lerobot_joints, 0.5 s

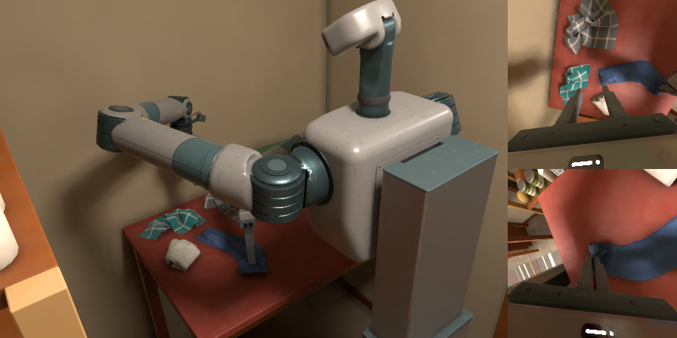R joints 65 7 -94 100 -98 75 33, 380 133 56, -33 20 -92, 79 -48 -38, 5. L joints 98 26 -110 83 -81 75 -14, 688 159 212, 0 0 -100, -93 -37 0, 49. Torso joints 795. Base. Camera -520 660 980, 73 -46 -50, -56 -82 -7
{"right_j1.pos": 64.7, "right_j2.pos": 6.5, "right_j3.pos": -94.0, "right_j4.pos": 99.7, "right_j5.pos": -97.5, "right_j6.pos": 75.1, "right_j7.pos": 32.8, "right_grip.pos": 4, "left_j1.pos": 98.2, "left_j2.pos": 26.5, "left_j3.pos": -109.9, "left_j4.pos": 83.1, "left_j5.pos": -80.8, "left_j6.pos": 75.0, "left_j7.pos": -14.1, "left_grip.pos": 39, "t1.pos": 794.9, "forward.pos": 0.0, "left.pos": 0.0, "turn_left.pos": 0.0}

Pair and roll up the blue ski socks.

{"right_j1.pos": 58.1, "right_j2.pos": 11.1, "right_j3.pos": -85.6, "right_j4.pos": 84.3, "right_j5.pos": -77.7, "right_j6.pos": 76.0, "right_j7.pos": 6.8, "right_grip.pos": 3, "left_j1.pos": 98.2, "left_j2.pos": 26.5, "left_j3.pos": -109.9, "left_j4.pos": 83.1, "left_j5.pos": -80.8, "left_j6.pos": 75.0, "left_j7.pos": -14.1, "left_grip.pos": 39, "t1.pos": 794.9, "forward.pos": 0.0, "left.pos": 0.0, "turn_left.pos": 0.0}
